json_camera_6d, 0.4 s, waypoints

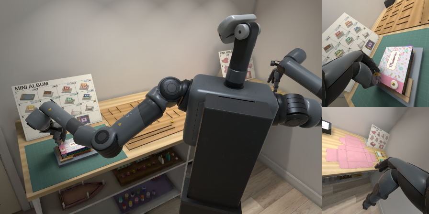R 618 -120 1246, -7 85 52, 21 -50 84, 96, tips 17 -13 122, 29 106 123, 6 107 125, -18 107 121. L -496 166 1119, -8 85 52, -9 51 -85, 12, tips 17 -32 123, 25 -59 125, 6 -61 125, -13 -42 57. Base. Camera 847, 7 -85 -52
{"right": {"position": [0.618, -0.120, 1.246], "rotation": [-0.974, -0.173, 0.146, 0.215, -0.501, 0.839], "gripper": 0.096, "thumb": [0.017, -0.013, 0.122], "index": [0.029, 0.106, 0.123], "middle": [0.006, 0.107, 0.125], "ring": [-0.018, 0.107, 0.121]}, "left": {"position": [-0.496, 0.166, 1.119], "rotation": [0.992, 0.120, -0.037, -0.093, 0.513, -0.853], "gripper": 0.012, "thumb": [0.017, -0.032, 0.123], "index": [0.025, -0.059, 0.125], "middle": [0.006, -0.061, 0.125], "ring": [-0.013, -0.042, 0.057]}, "base": [0.000, 0.000, 0.000]}

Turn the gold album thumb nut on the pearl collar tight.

{"right": {"position": [0.617, -0.121, 1.246], "rotation": [-0.974, -0.171, 0.147, 0.215, -0.500, 0.839], "gripper": 0.096, "thumb": [0.017, -0.013, 0.122], "index": [0.029, 0.106, 0.124], "middle": [0.006, 0.107, 0.125], "ring": [-0.018, 0.107, 0.121]}, "left": {"position": [-0.498, 0.168, 1.120], "rotation": [0.541, 0.481, -0.689, -0.838, 0.239, -0.491], "gripper": 0.000, "thumb": [0.017, -0.042, 0.121], "index": [0.024, -0.055, 0.123], "middle": [0.006, -0.057, 0.123], "ring": [-0.013, -0.042, 0.058]}, "base": [0.000, 0.000, 0.001]}
